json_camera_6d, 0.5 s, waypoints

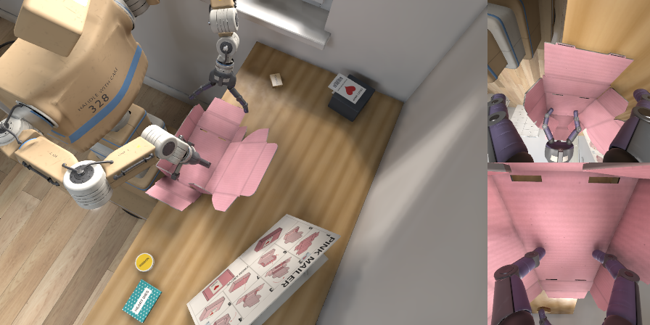R -166 -15 1219, 13 9 99, -88 -44 16, 76, tips 0 -46 145, 0 46 145. L -91 -199 1263, -18 75 64, 97 25 -2, 126, tips 0 101 127, 0 -102 129. Base. Camera 1152, 1 -36 -93
{"right": {"position": [-0.166, -0.015, 1.219], "rotation": [-0.448, 0.894, -0.026, -0.884, -0.438, 0.160], "gripper": 0.076, "thumb": [0.000, -0.046, 0.145], "index": [0.000, 0.046, 0.145]}, "left": {"position": [-0.091, -0.199, 1.263], "rotation": [0.175, -0.613, 0.771, 0.969, 0.247, -0.023], "gripper": 0.126, "thumb": [0.000, 0.101, 0.127], "index": [0.000, -0.102, 0.129]}, "base": [0.000, 0.000, 0.000]}

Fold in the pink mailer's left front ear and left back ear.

{"right": {"position": [-0.167, -0.011, 1.228], "rotation": [-0.448, 0.894, -0.033, -0.884, -0.437, 0.163], "gripper": 0.077, "thumb": [0.000, -0.047, 0.146], "index": [0.000, 0.046, 0.148]}, "left": {"position": [-0.093, -0.194, 1.280], "rotation": [0.341, -0.538, 0.771, 0.917, 0.372, -0.146], "gripper": 0.126, "thumb": [0.000, 0.101, 0.127], "index": [0.000, -0.101, 0.130]}, "base": [0.000, 0.000, 0.000]}
